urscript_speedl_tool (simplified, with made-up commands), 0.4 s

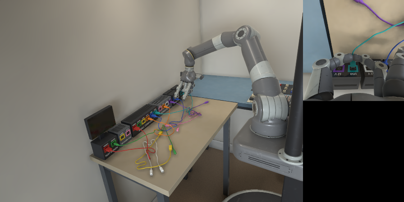R 182 602 1441, -11 99 2, -59 -5 -81, 0, tips 0 -13 159, 30 125 157, 0 6 162, -30 126 156. Base. Camera 653, -5 40 92, 99 13 0

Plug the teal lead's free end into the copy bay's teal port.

speedl(in_tool([-0.005, -0.001, 0.001, 0.00, 0.00, 0.00]), a=5)
rq_move(254)
set_thumb([0.000, 0.000, 0.000])
set_index([0.000, 0.000, 0.000])
set_middle([0.000, 0.000, 0.000])
set_ring([0.000, 0.000, 0.000])
set_base([0.000, 0.000, 0.000])
